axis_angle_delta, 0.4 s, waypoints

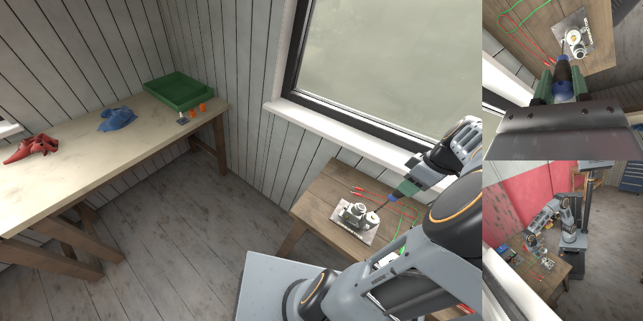R 388 -229 1041, 1 -1 -100, -67 74 -2, 31. Base. Head 12 49. Camera 15 183 1476, 64 14 -75, 21 -98 0

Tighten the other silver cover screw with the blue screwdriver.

position: 0.0 0.4 -0.5; rotation: 0.01 0.00 -1.00 55.4; gripper: 2.2
base: 0.0 0.0 0.0
